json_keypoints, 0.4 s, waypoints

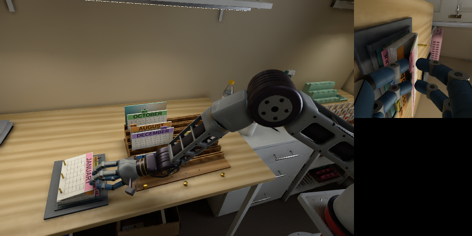R 1095 -249 865, 95 -2 -32, 32 7 95, 8, tips 19 -12 145, 18 12 146, -18 9 145, -18 -9 144. Base. Camera 950 209 1458, -19 -79 -58, -98 16 10
{"arm": {"points": [981.4, -246.3, 902.8, 1090.8, -250.1, 851.6, 1099.6, -248.0, 877.8], "thumb": [18.7, -11.6, 145.3], "index": [18.4, 12.2, 146.1], "middle": [-18.4, 9.4, 145.2], "ring": [-18.4, -8.8, 144.1]}, "base": [0.0, 0.0, 0.000]}

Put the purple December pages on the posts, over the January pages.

{"arm": {"points": [947.5, -250.4, 950.5, 1052.4, -243.5, 890.9, 1063.1, -239.0, 917.1], "thumb": [18.7, -12.3, 146.2], "index": [18.4, 13.1, 147.1], "middle": [-18.4, 12.5, 146.1], "ring": [-18.4, -11.9, 146.1]}}
